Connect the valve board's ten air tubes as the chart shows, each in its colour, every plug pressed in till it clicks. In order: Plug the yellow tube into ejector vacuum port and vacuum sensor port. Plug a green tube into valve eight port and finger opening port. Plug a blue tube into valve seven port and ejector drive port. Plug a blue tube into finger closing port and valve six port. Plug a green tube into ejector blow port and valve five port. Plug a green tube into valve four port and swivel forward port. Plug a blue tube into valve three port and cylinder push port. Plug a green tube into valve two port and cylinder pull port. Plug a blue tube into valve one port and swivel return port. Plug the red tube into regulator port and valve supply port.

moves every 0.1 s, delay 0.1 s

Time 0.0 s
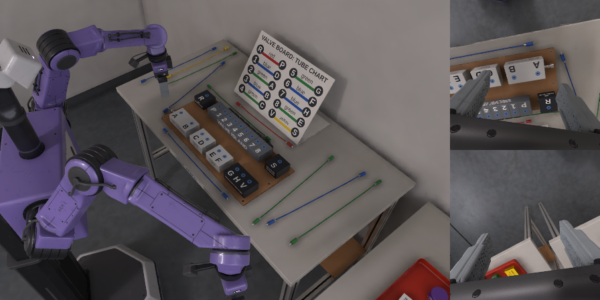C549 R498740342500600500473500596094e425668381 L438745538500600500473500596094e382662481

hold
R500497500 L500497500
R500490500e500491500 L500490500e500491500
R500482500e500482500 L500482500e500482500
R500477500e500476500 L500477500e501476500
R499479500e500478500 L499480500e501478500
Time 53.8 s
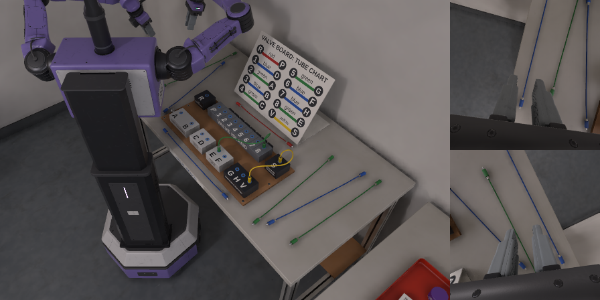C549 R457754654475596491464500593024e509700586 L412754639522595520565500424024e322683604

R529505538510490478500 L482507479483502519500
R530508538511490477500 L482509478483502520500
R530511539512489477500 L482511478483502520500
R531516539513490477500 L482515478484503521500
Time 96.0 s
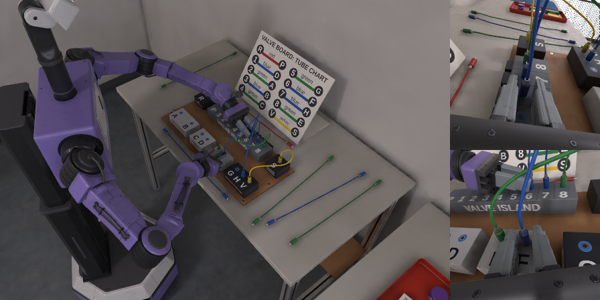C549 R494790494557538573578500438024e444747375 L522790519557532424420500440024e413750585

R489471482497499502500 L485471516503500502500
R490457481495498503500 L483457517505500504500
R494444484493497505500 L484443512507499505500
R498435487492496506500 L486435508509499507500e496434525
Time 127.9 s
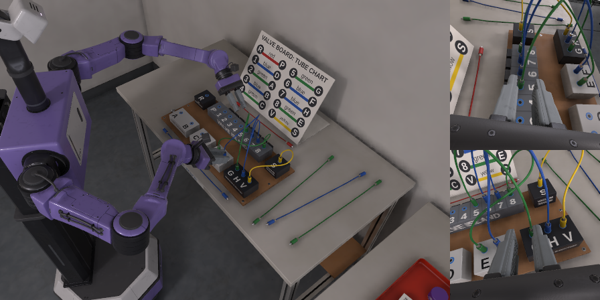C549 R494770475571559538548499412024e436722374 L510770536537560429411501454024e407725581

R480487503489489520500 L495488516520515510500
R480490503488489519500 L494490516521515509500
R480493503488489519500 L494492515521515508500
R480495503487490518500e505484514 L494494515522515507500
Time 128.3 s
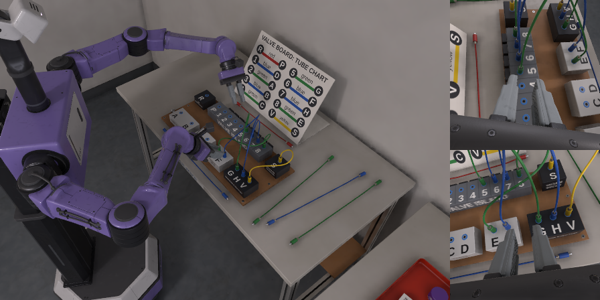C549 R488767476554576537557499418024e436714376 L509767540521576439405500468024e413717573

R479496503487490518500 L494496515522515506500
R479497503487490517500 L494497515521515505500
R481498503488490516500 L495497514520513504500
R483499503489491513500 L496498512517512503500
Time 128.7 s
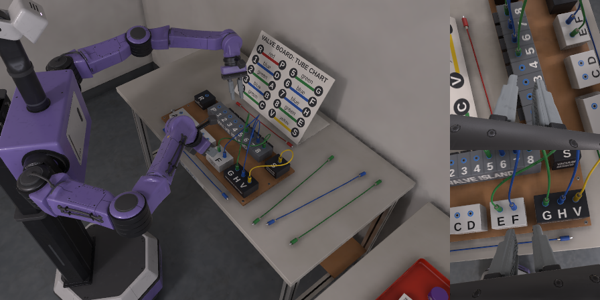C549 R482766477536588530565500424024e438710380 L507766545509588454402501482024e418713565

R488500502492494510500 L497499509512508502500
L498499505
R497500500 L499499502503502501500
hold
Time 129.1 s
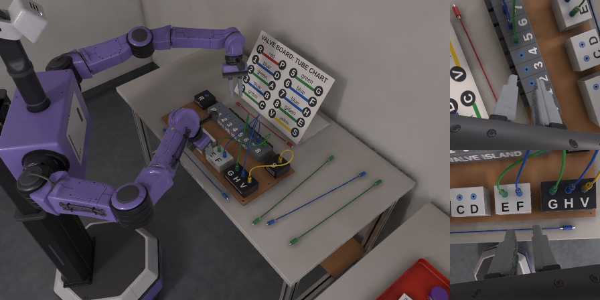C549 R479766478527593526569500428024e439708384 L506765547505593462401501489024e420711562

R500500500500500500500
hold
R500500500
B506500496
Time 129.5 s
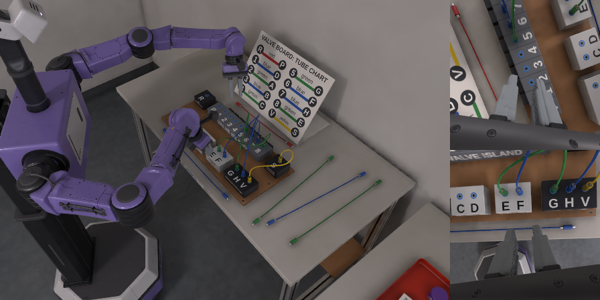C549 R479766478527593526569500428024e439708384 L506765547504593463401500489024e420711561

B516500488
B529499478
L504503498 B540499469
R505503498 B550498462
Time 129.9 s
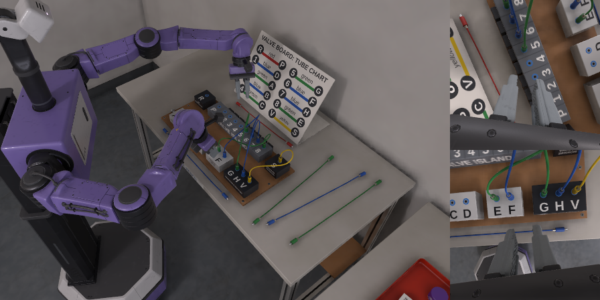C549 R489766472528593524565500424024e444708380 L519765540503593463400501494024e435711558

L503502498 B558498456
B565497451
B569497449
B570496447
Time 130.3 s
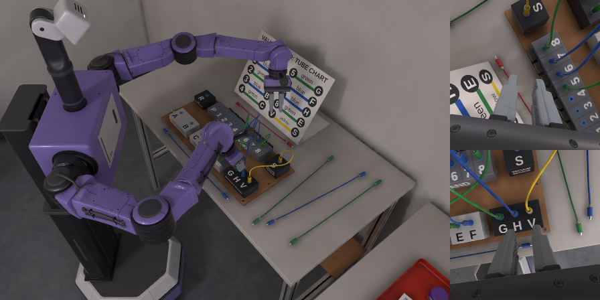C549 R513766455531593521555500416024e456708370 L552765518498593463400500507024e471711547

B569497448
R499499499 B567497451
B561497456
B553498459
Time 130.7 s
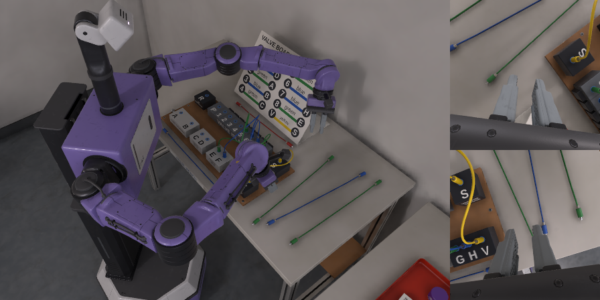C549 R537766433533593516543500410024e468708357 L585766490492593463402500521024e507711531

R498499500 B544498468
B533499476
B521499484
R498499502 L497498503
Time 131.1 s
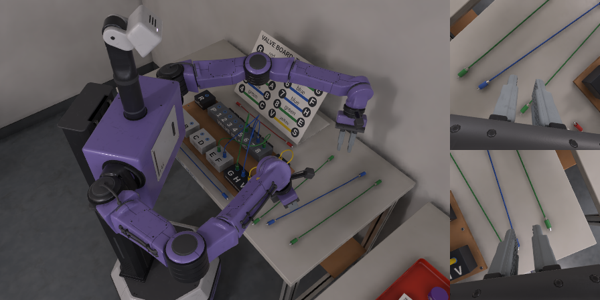C549 R548766419534593514536501407024e474708349 L600766473489593464404500528024e525711520

hold
hold
hold
hold
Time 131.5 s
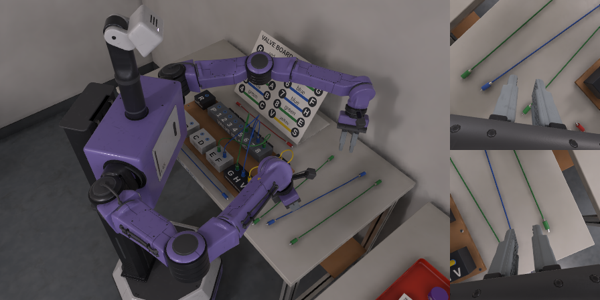C549 R548766420535593514536500407024e474708349 L599765474490593464404500528024e526711520

R501501499500500501500 L501501499501501500500 B500500500
R495500502498498504500 L500500504504503499500
R488500504496496508500 L499500510509506497500
R482500506494493513500 L499501516513510495500
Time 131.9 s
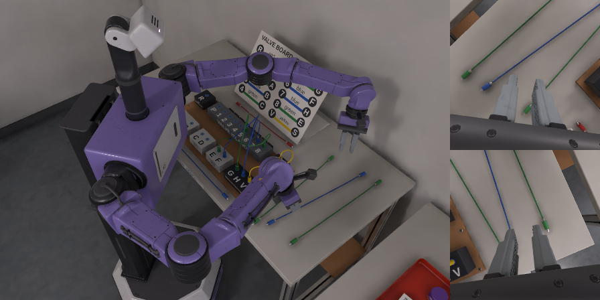C549 R547766420532594513537500407024e475707350 L600766475490594467405500530024e526711520

R479501507493491516500 L499502519517513494500
R477502508492490519500 L499503521519515492500
R475503508490490519500 L499504523520515491500
R474504509489490520500 L498504524520515490500
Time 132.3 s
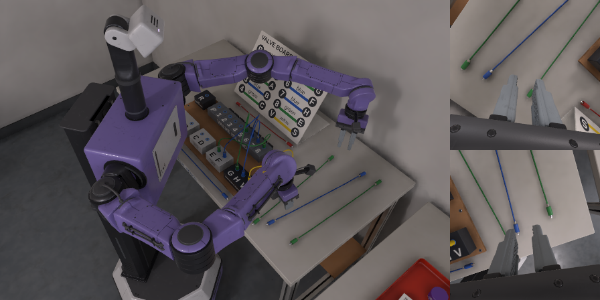C549 R541767422514599508546500411024e478704355 L599767480494599485410501543024e525707520

R474505509488490519500 L498505524520515490500
R474507509488490519500 L499507524520515489500
R474509509488490519500 L499510523520516488500
R473512508487490519500 L499513523519516487500
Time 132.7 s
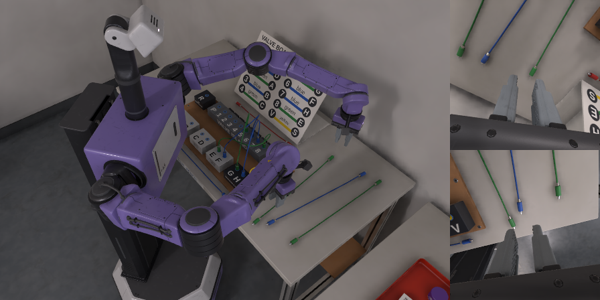C549 R533769425495600496555500416024e483701364 L599769488504600506417500557024e524703524

R474517508487490518500 L499517523518516486500
R475528508487490517500 L498528523516515487500
R477540508488491516500 L499540521514514487500
R482551506490492513500 L499550516511511490500
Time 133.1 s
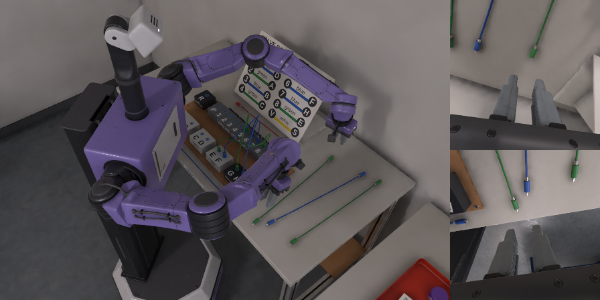C549 R526775428478596482563500422024e487701374 L599775495520596521427500569024e522701530

R487555504492495509500 L499555511508509492500
R492550502495497505500 L499550506505505495500
R495541501497498503500 L499542503503503497500
R497527500 L499527501
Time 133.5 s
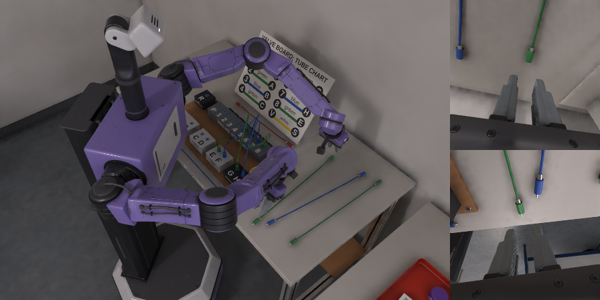C549 R523791429471592474566500425024e491709381 L599791497528592526433500574024e523706531

R498515500
hold
hold
hold
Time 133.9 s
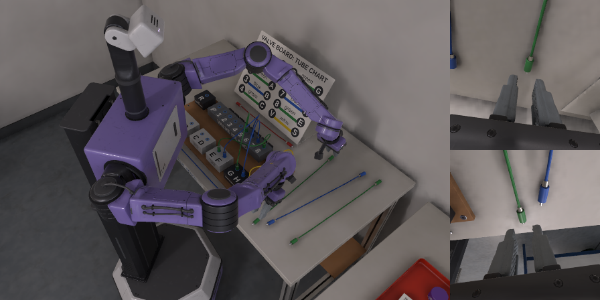C549 R522794429470592474567500426024e492711382 L599794498529592526433500574024e524708531

hold
R500508501 L499508500500499499500
R500517502500499499500 L497517500500498499500
R500525502 L496525500
R500528502 L497528500500498500500
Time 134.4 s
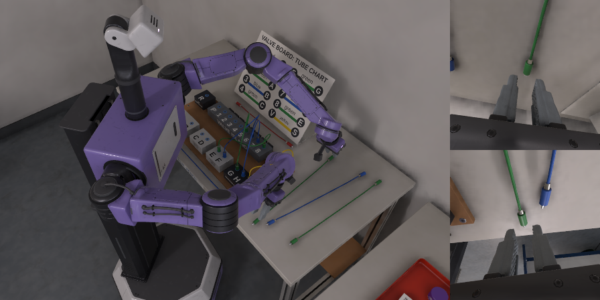C549 R522798429471592474567500426024e492713382 L598798498529592527432500573024e524709530

R499526502 L498526500
R499522501501499500500 L498522499500499500500
L499514500
R500508500
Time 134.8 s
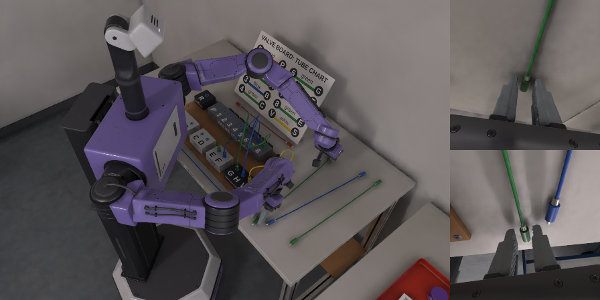C549 R522805430471592474568500426024e492718383 L597805497528592527431500572024e525713529

L500503500
hold
hold
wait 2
R500501500500500500476 L500500500500500500477
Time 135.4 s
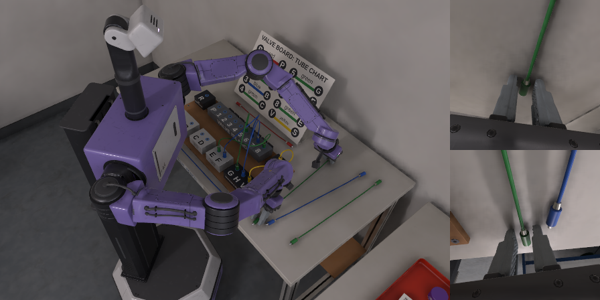C549 R522805430472592474568500427024e492718383 L598806498529592527431500572024e525714528

hold
hold
hold
R500495500 L500495500
R500485500 L500485500
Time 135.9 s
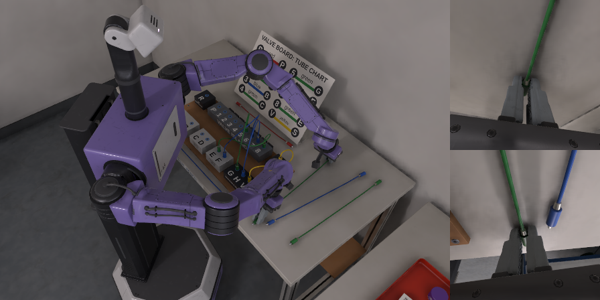C549 R522805430472592474568500427012e492718383 L597806498529592527431500572012e525714529

R500470500501500499500 L500470500499499500500
R500455500 L500455499499499501500
R500443501503501497500 L499442498498498502500
R501434502504501496500 L499433496497498503500
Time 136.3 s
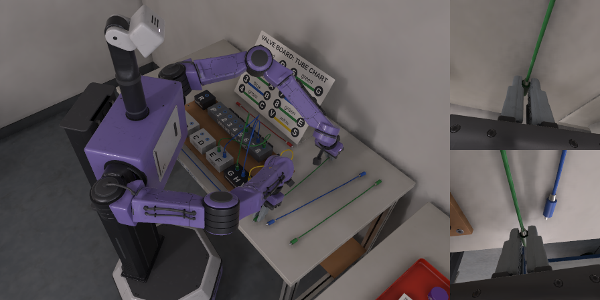C549 R522797430473593475568500427012e491712381 L598797497528592527431501572012e524708531

R503428503506502493500 L499428496496496505500
R504425503508502491500 L499426494494495506500
R505429505510502488500 L499429491492493508500
R506438506513502486500 L498438487490492509500
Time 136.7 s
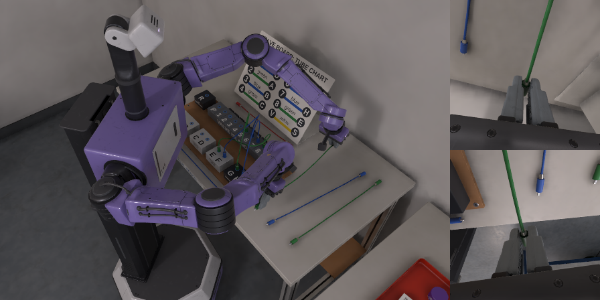C549 R523777431479596481567500425012e487700374 L597777496523594523428501569012e521698533

R509450508515502483500 L498450484489491510500
R511462509517503482500 L498462482488490511500
R512472511517503480500 L499472480487490511500
R513479511518503480500 L499479480486490511500
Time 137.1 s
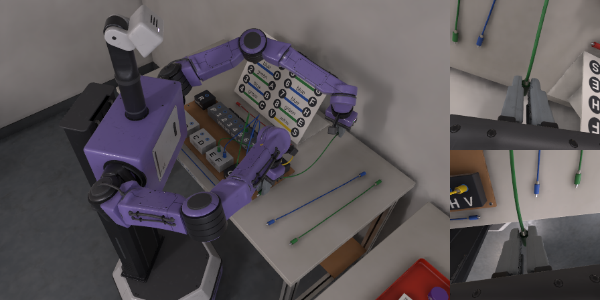C549 R526762433495600496565500424012e482696364 L597762492512598514422500562012e521695529

R513484512517503480500 L499484479485490510500
R513486512517503480500 L498487479485490510500
R513488512517503479500 L498490479485489509500
R513490512517503479500 L498492479485489509500
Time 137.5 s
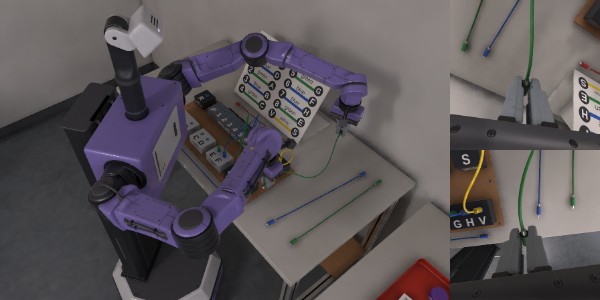C549 R530757436516598512562500422012e478700356 L596757486500600501416500554012e522698524

R513492512517503479500 L498493480485489508500
R512494512517503479500 L498494480484490508500
R512495512517503479500 L498495479484490507500
R512496512516503479500 L498497479484490507500
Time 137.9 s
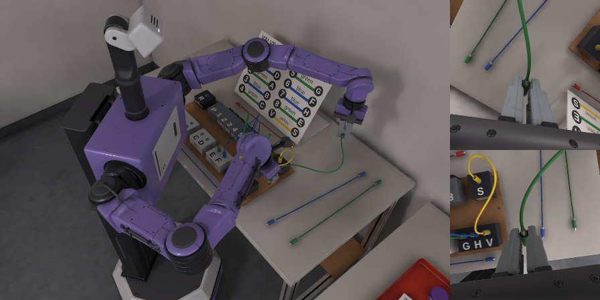C549 R534754440537589527560500420012e474705349 L596754480492599485410500544012e524701522

R511497511515503480500 L498497480485490506500
R510497510514502481500 L499498483486491506500
R508498508511502485500 L499499487489493504500
L500499491
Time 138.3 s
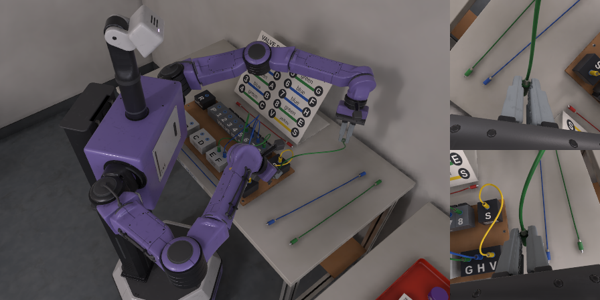C549 R537753443555574538557500418012e471711345 L595754474488595469406500535012e524703523

R502499503
hold
hold
R500500500
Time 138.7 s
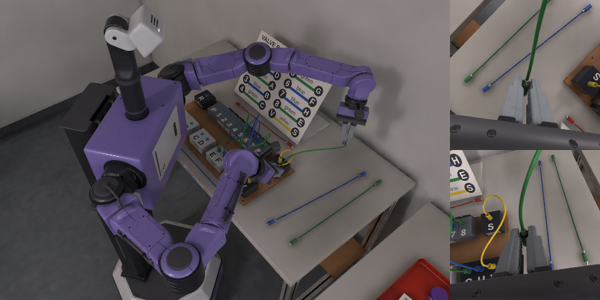C549 R538753444559569541557500418012e471712345 L595754472488593465406500533012e524704523

hold
B497500503
B488500512
B475499526
R497498503 L496498503 B462499541
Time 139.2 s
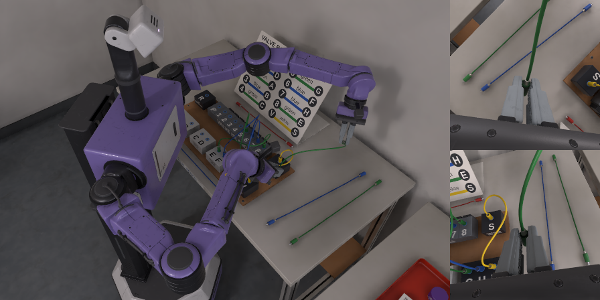C549 R536754446558569542558501419012e470713347 L594754476488593465405499531012e518704527

L494496505 B451498552
L495497504 B441497561
R498499501500500499500 L498498503499499500500 B434496570
B430495573
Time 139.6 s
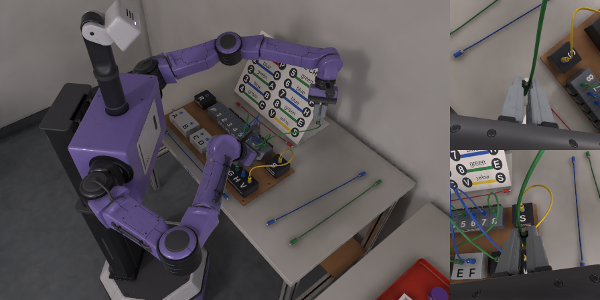C549 R517753468552569550570500428012e467712361 L569754506494593463401500516012e484704547

B430495573
B432496570
B437496564
B445497557
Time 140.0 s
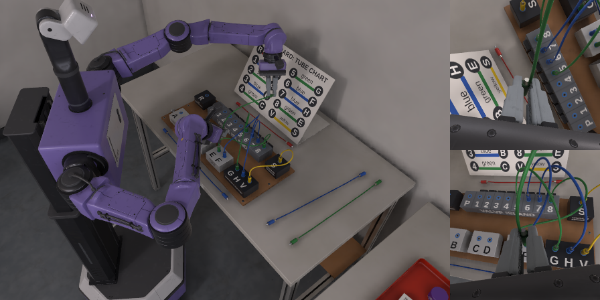C549 R486753492541569559582500443012e459713377 L529753540502592462400500496012e440704563

B455498547
L503501498 B467499533
L504502498501501501500 B481499520
R503501498 L504502497
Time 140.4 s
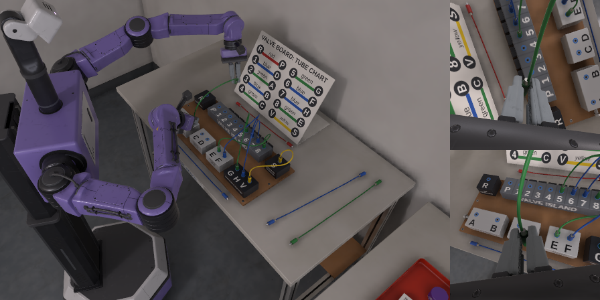C549 R465753503534569564589499454012e453713385 L502753556507592463401500484012e415704567

hold
hold
R501500499
hold
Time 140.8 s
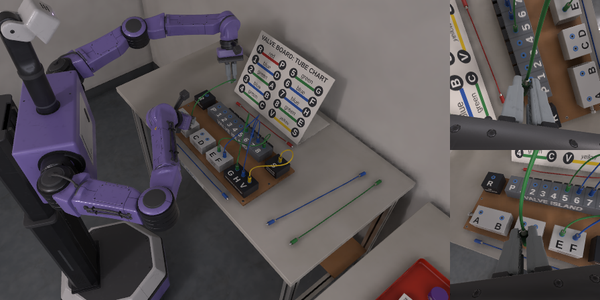C549 R466754503533569564589500454012e453713384 L503754555505593463401499484012e416704566

L498498500
hold
hold
hold
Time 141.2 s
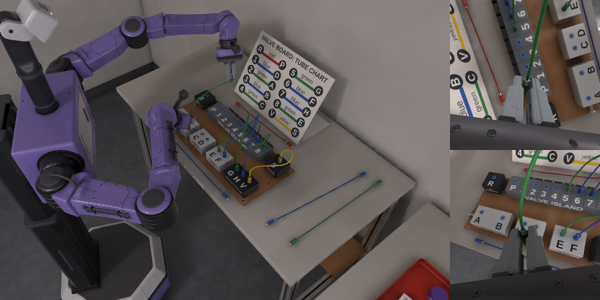C549 R465753503533569564589500454012e453713384 L502754556506593463401500484012e415704567

hold
hold
hold
hold
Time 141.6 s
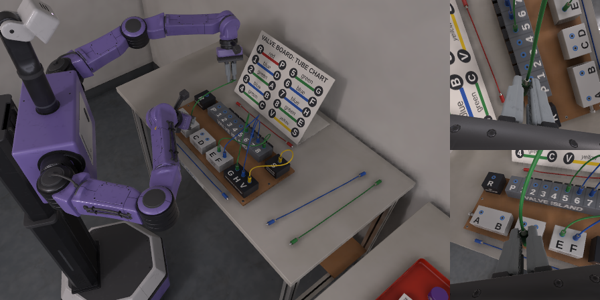C549 R465753503533569564589500455012e453713384 L502754556506593463401500484012e415704566

hold
hold
R500500503502502499500 L500499497496497499500
R500500506504505498500 L501499494491495498500
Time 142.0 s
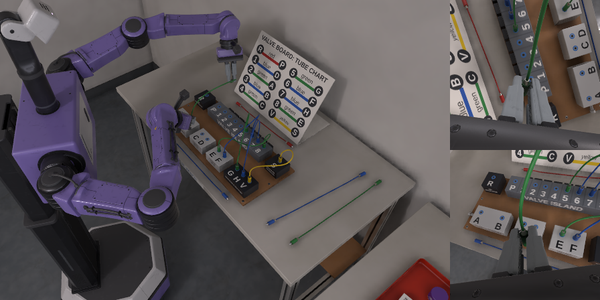C549 R465753503533569564589500455012e453713384 L502754556506593463401500484012e415704567

R499500510506508497500 L502500490486492497500
R499501512507510496500 L503501488483490496500
R499502514508512495500 L504502486481488495500
R500503514508512494500 L504502486479487494500
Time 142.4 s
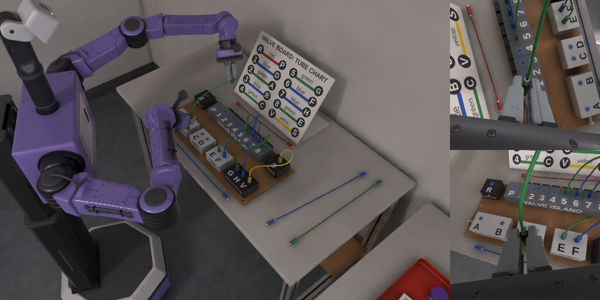C549 R465753506540564565585500448012e454714387 L503754553511587452403500476012e412707572

R499504515509513494500 L504503485479487492500
R500505515509513493500 L503504485479487492500
R499507515508513493500 L503506485479487491500
R499510515508513493500 L503508485479486491500
